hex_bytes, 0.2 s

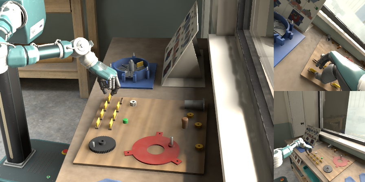R -137 849 1581, 1 100 0, 99 -1 -17, 16, tips 15 32 124, 24 62 126, 6 62 125, -10 40 66, -21 39 60. Base. Camera 906, -1 47 88, 100 3 0

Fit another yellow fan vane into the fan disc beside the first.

7F2809861800800800D6A800800800800800800800800800800800800800800800800800800
